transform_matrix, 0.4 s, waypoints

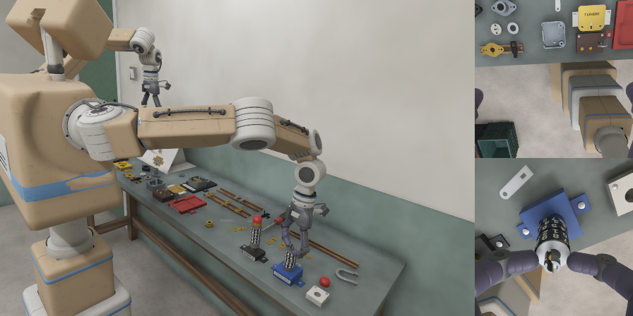R 403 -523 85, -8 4 -100, -47 -88 1, 22, tips 0 -21 130, 0 18 130. L 399 204 327, 0 0 -100, 0 -100 0, 126, tips 0 75 146, 0 -74 147. Base. Camera -202 -860 569, 69 65 -32, 70 -71 7
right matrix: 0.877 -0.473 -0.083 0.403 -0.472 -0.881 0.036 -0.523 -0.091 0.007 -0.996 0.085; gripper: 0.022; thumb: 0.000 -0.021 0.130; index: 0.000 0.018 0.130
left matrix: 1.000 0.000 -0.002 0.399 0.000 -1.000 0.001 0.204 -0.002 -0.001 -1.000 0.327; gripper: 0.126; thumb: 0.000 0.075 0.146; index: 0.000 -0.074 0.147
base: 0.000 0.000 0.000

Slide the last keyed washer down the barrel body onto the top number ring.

right matrix: 0.877 -0.473 -0.083 0.404 -0.472 -0.881 0.037 -0.523 -0.091 0.007 -0.996 0.084; gripper: 0.025; thumb: 0.000 -0.023 0.130; index: 0.000 0.020 0.131
left matrix: 1.000 0.000 -0.001 0.399 0.000 -1.000 0.001 0.204 -0.001 -0.001 -1.000 0.327
